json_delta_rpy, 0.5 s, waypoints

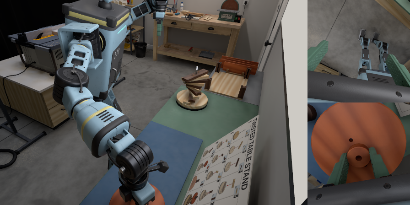R 347 -756 95, 0 0 -100, 73 -68 0, 38. L 305 237 351, 1 0 -100, 0 -100 0, 110. Base. Camera 422 -1058 687, -9 82 -57, 99 13 3

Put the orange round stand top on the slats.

{"right": {"position": {"x": 51.8, "y": 25.1, "z": 64.1}, "rotation": {"roll": 0.0, "pitch": 0.1, "yaw": 0.0}, "grip": 0.26}, "left": {"position": {"x": 0.3, "y": 0.1, "z": -0.3}}, "base": {"forward": -0.1, "left": -0.1, "turn_left": 0.0}}
